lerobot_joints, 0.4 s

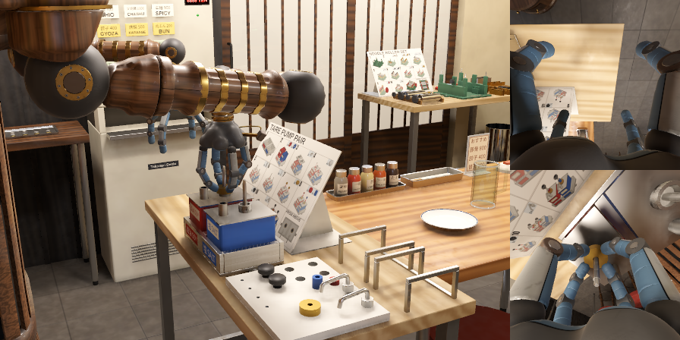R joints -2 81 -92 94 81 -88 -85, 522 232 143, 0 0 -100, -100 -1 0, 37, tips 0 -27 177, 29 -1 178, 3 29 178, -28 -1 178. L joints 93 87 -93 116 86 -88 -23, 498 570 194, 1 -1 -100, -70 71 -1, 176, tips 0 98 179, 97 0 179, 0 -98 179, -98 0 179. Torso joints 322. Base. Camera -25 -1191 639, 39 87 -29, 91 -42 -2
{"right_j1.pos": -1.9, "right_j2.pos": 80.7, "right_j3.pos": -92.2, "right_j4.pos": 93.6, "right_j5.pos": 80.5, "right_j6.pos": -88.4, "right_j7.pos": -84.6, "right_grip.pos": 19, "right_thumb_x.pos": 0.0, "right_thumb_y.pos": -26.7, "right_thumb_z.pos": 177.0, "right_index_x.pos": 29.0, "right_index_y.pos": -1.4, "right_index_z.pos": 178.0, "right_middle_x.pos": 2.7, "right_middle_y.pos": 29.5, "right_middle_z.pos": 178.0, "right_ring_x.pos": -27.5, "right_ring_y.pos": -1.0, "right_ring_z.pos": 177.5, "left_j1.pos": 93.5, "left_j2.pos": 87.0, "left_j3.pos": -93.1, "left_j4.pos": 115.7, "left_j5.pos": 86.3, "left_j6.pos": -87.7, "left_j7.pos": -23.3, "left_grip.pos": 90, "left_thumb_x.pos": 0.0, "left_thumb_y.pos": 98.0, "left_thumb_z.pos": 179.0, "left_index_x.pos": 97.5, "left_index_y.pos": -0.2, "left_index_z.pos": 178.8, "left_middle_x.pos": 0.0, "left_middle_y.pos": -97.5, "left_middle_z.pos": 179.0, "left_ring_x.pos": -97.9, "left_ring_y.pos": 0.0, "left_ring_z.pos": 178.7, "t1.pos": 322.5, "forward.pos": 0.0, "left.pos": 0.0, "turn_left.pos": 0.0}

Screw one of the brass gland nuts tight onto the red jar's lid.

{"right_j1.pos": -1.9, "right_j2.pos": 78.1, "right_j3.pos": -89.8, "right_j4.pos": 93.6, "right_j5.pos": 78.0, "right_j6.pos": -90.9, "right_j7.pos": -41.1, "right_grip.pos": 11, "right_thumb_x.pos": 0.0, "right_thumb_y.pos": -19.4, "right_thumb_z.pos": 173.6, "right_index_x.pos": 12.0, "right_index_y.pos": 2.4, "right_index_z.pos": 169.9, "right_middle_x.pos": -3.3, "right_middle_y.pos": 13.5, "right_middle_z.pos": 171.0, "right_ring_x.pos": -12.5, "right_ring_y.pos": -2.0, "right_ring_z.pos": 170.5, "left_j1.pos": 93.4, "left_j2.pos": 87.0, "left_j3.pos": -93.1, "left_j4.pos": 115.6, "left_j5.pos": 86.4, "left_j6.pos": -87.7, "left_j7.pos": -23.4, "left_grip.pos": 90, "left_thumb_x.pos": 0.0, "left_thumb_y.pos": 98.3, "left_thumb_z.pos": 179.2, "left_index_x.pos": 97.5, "left_index_y.pos": -0.1, "left_index_z.pos": 178.8, "left_middle_x.pos": 0.8, "left_middle_y.pos": -98.4, "left_middle_z.pos": 179.4, "left_ring_x.pos": -98.1, "left_ring_y.pos": 0.7, "left_ring_z.pos": 178.6, "t1.pos": 321.8, "forward.pos": 0.0, "left.pos": 0.0, "turn_left.pos": 0.0}
